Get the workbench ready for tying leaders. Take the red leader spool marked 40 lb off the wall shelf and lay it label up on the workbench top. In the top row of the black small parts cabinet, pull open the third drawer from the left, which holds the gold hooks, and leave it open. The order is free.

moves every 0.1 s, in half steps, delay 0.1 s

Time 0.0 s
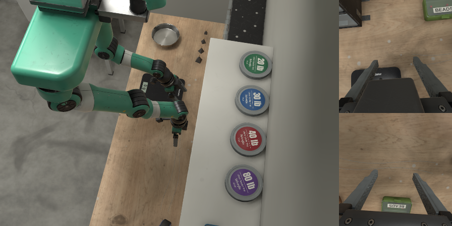C562 R514926446500600500518500598080e474822431 L523925495547588491482500402080e440845510

hold
B496497500
B486491500
B472483500
B460476500
B454472500
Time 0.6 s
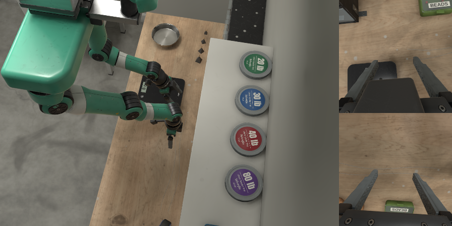C562 R506926443500600500518500598080e468822428 L515925491547588491482500402080e434845507

B455471500
B461475500
B471481500
B484490500
hold
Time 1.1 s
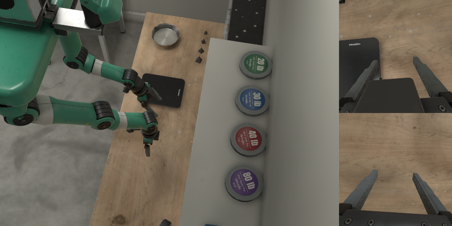C562 R483926434500600500518500598080e444822419 L492926482547588491482500402080e410845498

hold
hold
hold
hold
R506498501502500498466
R531492507511502491500
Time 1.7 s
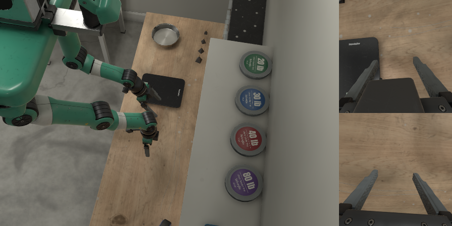C562 R484926434500600500518500598080e443822418 L492925482547588491482500402080e409845497

R562484514520506482500
R588474520533510471500
R603464522543514464500
R600456520550516457500
R594448517554518455500
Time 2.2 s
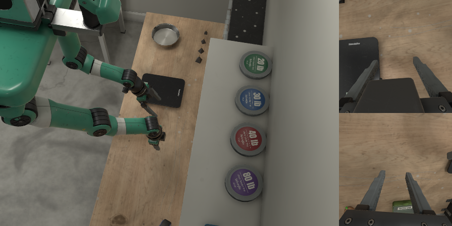C562 R496922437515597517522480596046e441825414 L492925482547588491482500402080e409845497

R580438514554520453500
R567428510553520451500
R555418505549522449500
R544408500547524447500
R534394497545526445500
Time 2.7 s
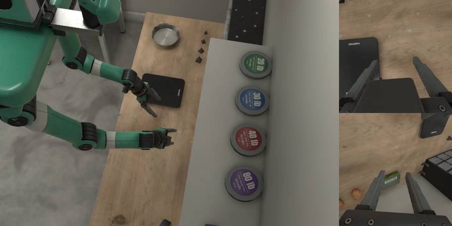C562 R511910440547576544521442579046e429835405 L492925482547588491482500402080e409845497

R521384492545528445500
R511372487543530446500
R500362484541532446500
R492348481537534446500
R486338479537536446500
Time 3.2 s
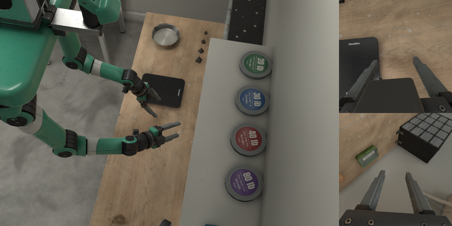C562 R515886438578540549508417556046e411843401 L492925482547588491482500402080e409845497

R484326475535538446500
R481320472535540448500
R481316470531538451500
R483318470530538455500
R489314469526536457500
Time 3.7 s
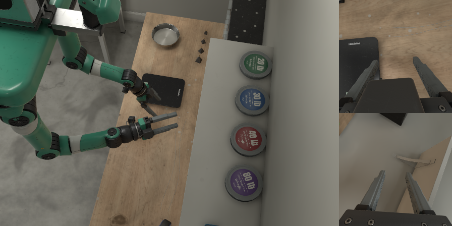C562 R512854432595501531489408537046e395845400 L492925482547588491482500402080e409845497

R493310471526536459500
R499310468525536463500
R503310468525538467500
R512314461526540473500
R524320455528542479500
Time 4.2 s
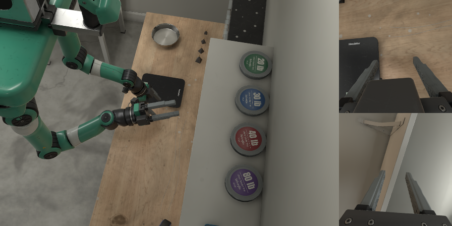C562 R511818426596474505473407526046e395845400 L492925482547588491482500402080e409845497

R545338443531542491500
R570360433535542505500
R597394422536538519500
R620426414533534531500
R636454408530526539500
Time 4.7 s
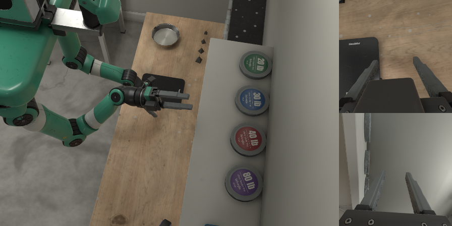C562 R523789414593475472478403513046e416840410 L492925482547588492482500402080e409845497

R646472405527520546500
R649488405525514548500
R648498405525512550500
R634510415523510546500
R616518430520508542500
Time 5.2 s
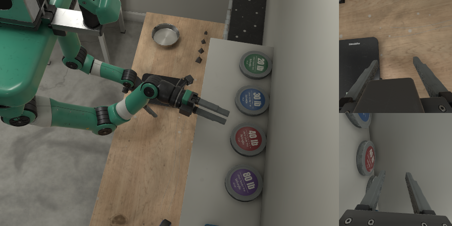C562 R551785396591508459508400496046e446820413 L492925482547588491482500402080e409845497

R589524449515504535500
R565524466513502527500
R538520480508502517500
hold
hold
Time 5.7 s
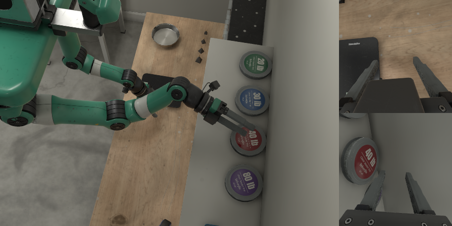C562 R566788388586530458527404487046e461800408 L492925482547588491482500402080e409845497

hold
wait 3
R502500500
hold
R502500500
R502500500
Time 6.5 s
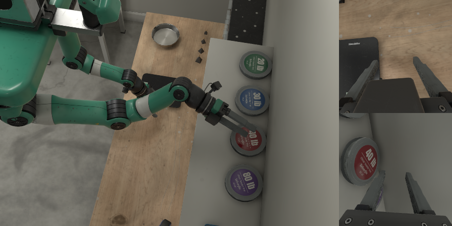C562 R567789388585531458528405487046e461799408 L492925482547588491482500402080e409845497

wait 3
R510510503
R521522506
R529534509
R533540511
R529542509
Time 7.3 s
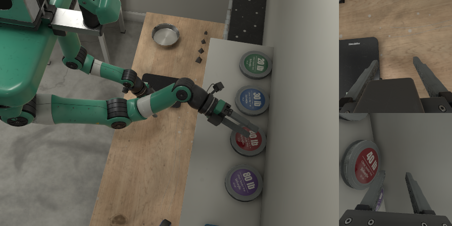C562 R570791388585531458528405487046e462797408 L492925482547588491482500402080e409845497

R523540508
R513536505
R504528504
R492518503
R480510504
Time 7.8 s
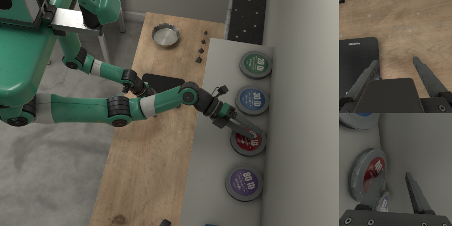C562 R574799389585531458527405487046e463795409 L492925482547588491482500402080e409845497

R464508505
R449506509
R433506513
R417506514
R403506517
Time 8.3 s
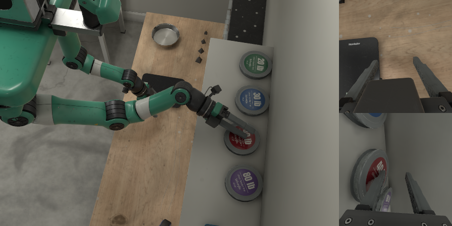C562 R567799391586530458527405487046e459804409 L492925482547588491482500402080e409845497

R393506518
R391506519
R393506518
R403506515
R413506515
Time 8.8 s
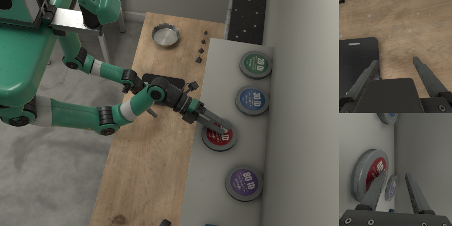C562 R548799394586530458527405487046e449818411 L492925482547588491482500402080e409845497

R429506511
R444506507
R464506505
hold
hold
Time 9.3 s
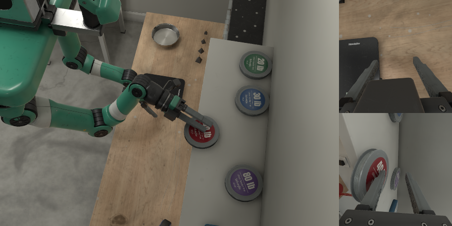C562 R535799397586530458527405487046e442825413 L492925482547588491482500402080e409845497

hold
hold
R498496500
R496486502
R481484510500500500500
R464486518497500494500
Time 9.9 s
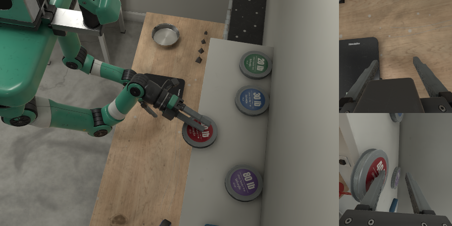C562 R534799397585530458527405487046e442824413 L492925482547588491482500402080e409845497

R442494526495500490500
R427498533493500487500
R417500536492500485500
R415506536492500483500
R423522534490500479500
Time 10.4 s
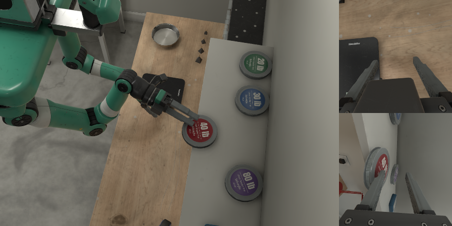C562 R523797402587524457521403490046e435829416 L492925482547588491482500402080e409845497

R440540526487502473500
R471558511485502471500
R502564498485500471500
R531552485
R548536477
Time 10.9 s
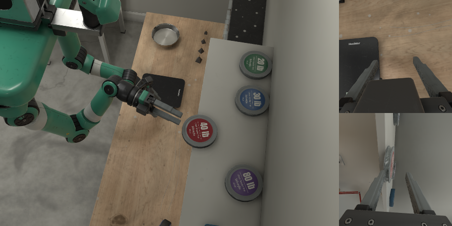C562 R514804406589506455505400497046e417839413 L492925482547588491482500402080e409845497

R552518475
R548510477
R533504485
hold
hold
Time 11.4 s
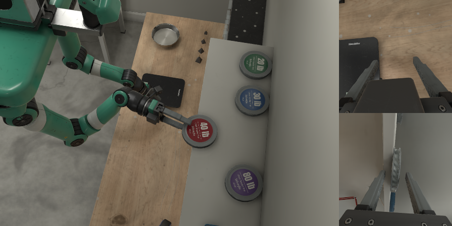C562 R522809402590500456501400500046e418839410 L492925482547588491482500402080e409845497

R502500500500500500500
R500500500
hold
R500500500500500500468
hold
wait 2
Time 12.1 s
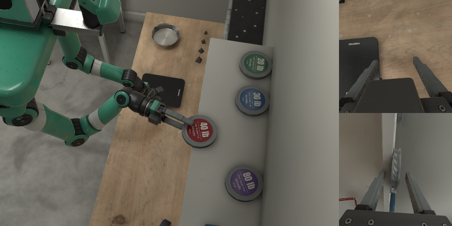C562 R523809401590500456500400500042e419839410 L492925482547588491482500402080e409845497

hold
hold
R498498500500500500496
R492488501500500498500
R482478502
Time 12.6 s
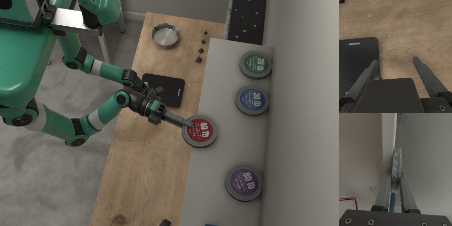C562 R523809401590501456500400500016e419839410 L492925482547588491482500402080e409845497

R458478504
R432482505
R402490506
R384498505
R382522501
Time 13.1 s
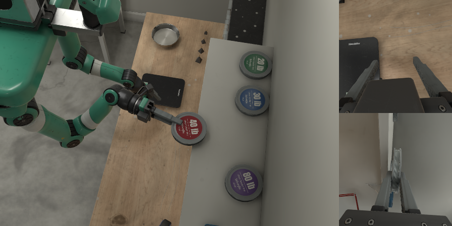C562 R512806402590500456500400500016e414841410 L492925482547588491482500402080e409845497

R393552492
R422590483
R453616476
R477634472
R489644471
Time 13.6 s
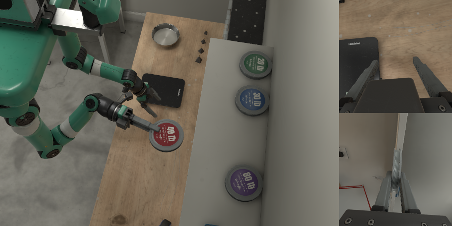C562 R495819400590499456499400500016e395845401 L492925482547588491482500402080e409845497

R493648473
R496650476
R496650480
R497652486
R497650490
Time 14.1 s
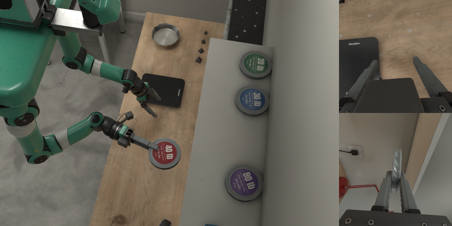C562 R494847395590499455499400501016e385845396 L492925482547588491482500402080e409845497

R497648494
R500638498
R500624500
R500602500
R500582500
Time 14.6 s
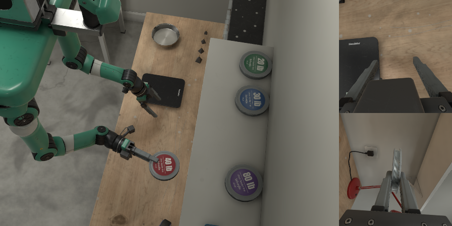C562 R494874394590499456499400500016e391845398 L492925482547588492482500402080e409845497

R498552500
R500528500
hold
R500504500
hold
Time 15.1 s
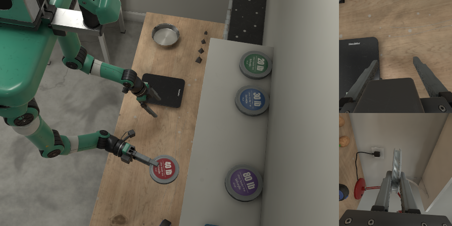C562 R494883394590500456500400500016e396845401 L492925482547588491482500402080e409845497

hold
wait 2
B498502500
B492506500
B482512500
B471518500
